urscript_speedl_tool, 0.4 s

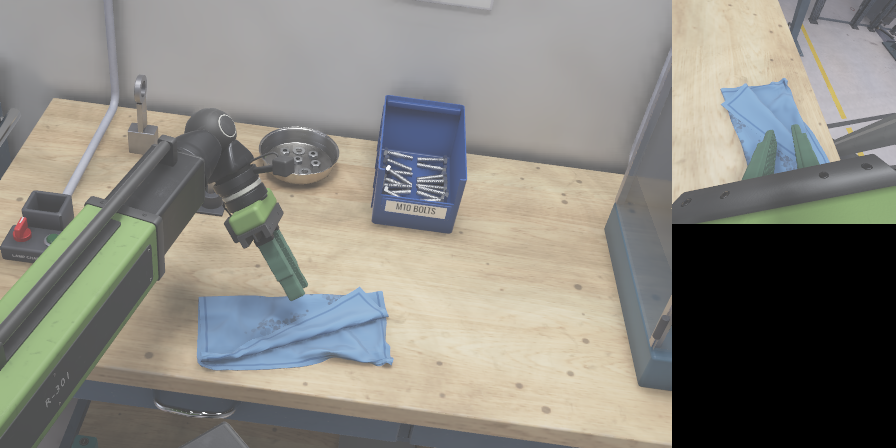R 28 910 915, 54 75 -39, -14 -38 -91, 24. Camera 987, 6 65 76, 100 -10 0

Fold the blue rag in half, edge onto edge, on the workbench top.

speedl(in_tool([0.119, -0.153, 0.076, 0.17, -0.25, 0.14]), a=5)
rq_move(193)
